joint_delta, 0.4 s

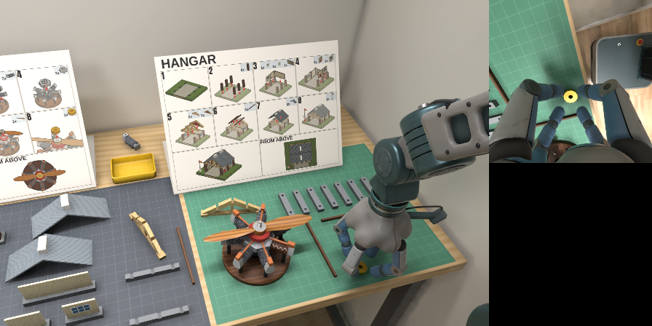R joints 42 -51 15 135 1 30 -120, 458 -67 36, 0 -1 -100, -64 77 -1, 39, tips 0 -29 157, 29 0 157, 0 29 157, -29 0 157. Torso joints 574. Base. Camera 48 234 688, 72 -11 -68, -10 -99 5

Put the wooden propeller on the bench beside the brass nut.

R415519388459500654747501t500500500i501500500m500501500r500500500
